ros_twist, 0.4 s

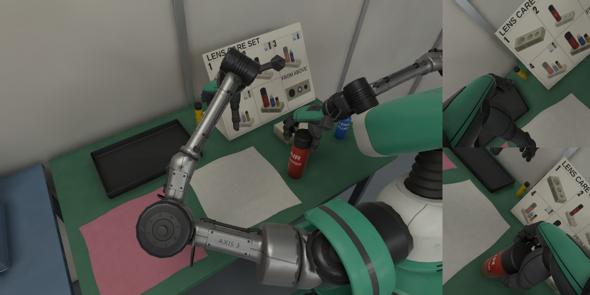R 414 51 135, 0 1 -100, 92 39 0, 63, tips 15 8 125, 21 85 125, 4 86 125, -12 87 122, -27 88 109. L 521 227 221, 0 0 -100, -100 0 0, 96, tips 15 12 123, 21 -106 124, 4 -106 125, -13 -107 122, -28 -104 102. Base. Camera -33 470 707, 65 -26 -71, -40 -92 -3

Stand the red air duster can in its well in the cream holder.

right_twist: {linear: {x: -0.001, y: 0.000, z: -0.022}, angular: {x: 0.00, y: 0.00, z: 0.00}}
right_gripper: {position: 0.063}
right_thumb: {thumb_x: 0.000, thumb_y: 0.000, thumb_z: 0.000}
right_index: {index_x: 0.000, index_y: 0.000, index_z: 0.000}
right_middle: {middle_x: 0.000, middle_y: 0.000, middle_z: 0.000}
right_ring: {ring_x: 0.000, ring_y: 0.000, ring_z: 0.000}
right_little: {little_x: 0.000, little_y: 0.000, little_z: 0.000}
left_twist: {linear: {x: 0.000, y: 0.000, z: 0.000}, angular: {x: 0.00, y: 0.00, z: 0.00}}
left_gripper: {position: 0.096}
left_thumb: {thumb_x: 0.000, thumb_y: 0.000, thumb_z: 0.000}
left_index: {index_x: 0.000, index_y: 0.000, index_z: 0.000}
left_middle: {middle_x: 0.000, middle_y: 0.000, middle_z: 0.000}
left_ring: {ring_x: 0.000, ring_y: 0.000, ring_z: 0.000}
left_little: {little_x: 0.000, little_y: 0.000, little_z: 0.000}
cmd_vel: {linear: {x: 0.000, y: 0.000}, angular: {z: 0.000}}
